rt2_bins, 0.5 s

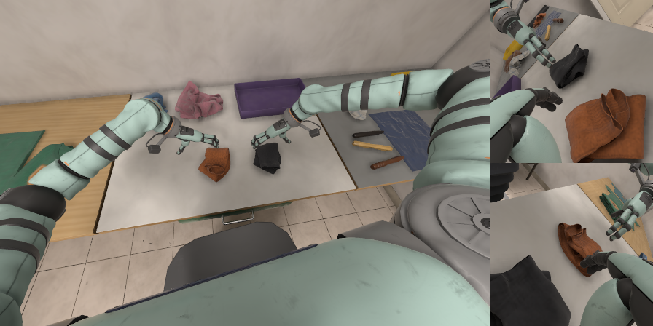R 430 -221 905, 0 0 -100, 9 100 0, 81, tips 13 -27 93, 17 106 94, 3 107 94. L 465 43 915, -1 1 -100, 1 100 1, 81, tips 13 27 93, 17 -106 93, 3 -106 94. Base. Head -15 55. Camera 104 -20 1397, 48 -15 -86, -26 -97 2

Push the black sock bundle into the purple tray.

0 132 128 93 128 128 128 0 128 128 128 128 128 128 128 128 128 129 86 86 127 127 114 0 128 128 128 128 128 128 128 128 128 128 128 128 128 128
